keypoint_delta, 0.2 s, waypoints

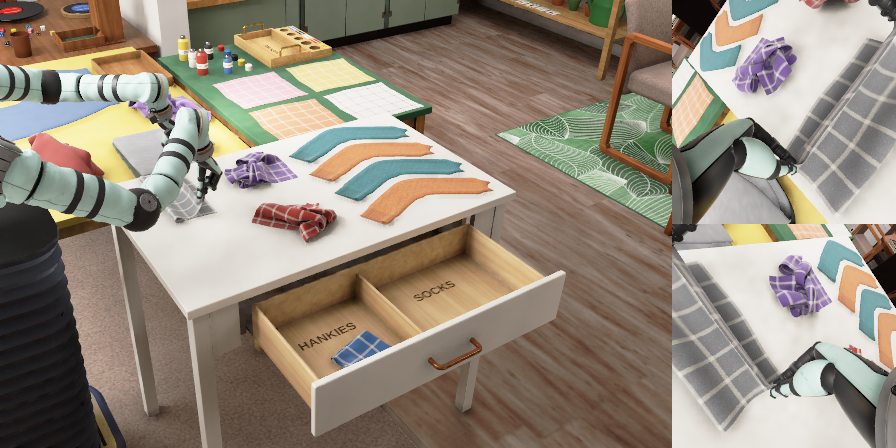R -318 943 1562, -31 91 -27, 69 42 59, 0, tips 12 35 106, 14 44 106, 5 38 53. L -441 945 1751, -38 91 -18, -83 -42 -38, 0, tips 10 -35 105, 15 -40 105, 6 -38 53. Base. Camera 1853, 1 55 84, 100 -2 0

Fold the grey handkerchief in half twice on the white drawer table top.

R496490497491493493490495493t503522492i503479491m500500501 L495488496487492494493498497t504481492i503518491m500501501 B500500500
